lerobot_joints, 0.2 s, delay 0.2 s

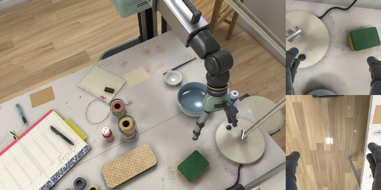R joints -20 103 253 0 -103 -70, 667 53 312, 0 0 -100, 0 100 0, 126, tips 0 -75 146, 12 74 147, -12 74 147. L joints 93 80 153 12 -55 81, 63 840 91, 16 43 -89, 99 -7 14, 126, tips 0 75 145, 12 -74 147, -12 -74 147. Torso joints 649. Camera 357 1014 823, -17 -48 -86, -89 45 -8
{"right_j1.pos": -19.8, "right_j2.pos": 102.7, "right_j3.pos": 252.8, "right_j4.pos": 0.0, "right_j5.pos": -102.7, "right_j6.pos": -70.2, "right_grip.pos": 100, "right_thumb_x.pos": 0.0, "right_thumb_y.pos": -74.9, "right_thumb_z.pos": 145.6, "right_index_x.pos": 11.5, "right_index_y.pos": 73.6, "right_index_z.pos": 146.7, "right_middle_x.pos": -11.5, "right_middle_y.pos": 73.6, "right_middle_z.pos": 146.7, "left_j1.pos": 92.5, "left_j2.pos": 80.0, "left_j3.pos": 153.1, "left_j4.pos": 12.5, "left_j5.pos": -55.3, "left_j6.pos": 80.5, "left_grip.pos": 100, "left_thumb_x.pos": 0.0, "left_thumb_y.pos": 75.1, "left_thumb_z.pos": 145.4, "left_index_x.pos": 11.5, "left_index_y.pos": -74.1, "left_index_z.pos": 146.5, "left_middle_x.pos": -11.5, "left_middle_y.pos": -74.1, "left_middle_z.pos": 146.5, "t1.pos": 648.6}

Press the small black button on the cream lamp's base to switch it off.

{"right_j1.pos": -19.8, "right_j2.pos": 102.7, "right_j3.pos": 252.8, "right_j4.pos": 0.0, "right_j5.pos": -102.7, "right_j6.pos": -70.2, "right_grip.pos": 100, "right_thumb_x.pos": 0.0, "right_thumb_y.pos": -74.9, "right_thumb_z.pos": 145.6, "right_index_x.pos": 11.5, "right_index_y.pos": 73.6, "right_index_z.pos": 146.8, "right_middle_x.pos": -11.5, "right_middle_y.pos": 73.6, "right_middle_z.pos": 146.8, "left_j1.pos": 92.6, "left_j2.pos": 77.2, "left_j3.pos": 166.1, "left_j4.pos": 13.0, "left_j5.pos": -52.5, "left_j6.pos": 79.7, "left_grip.pos": 100, "left_thumb_x.pos": 0.0, "left_thumb_y.pos": 75.1, "left_thumb_z.pos": 145.4, "left_index_x.pos": 11.5, "left_index_y.pos": -74.1, "left_index_z.pos": 146.5, "left_middle_x.pos": -11.5, "left_middle_y.pos": -74.1, "left_middle_z.pos": 146.5, "t1.pos": 648.6}
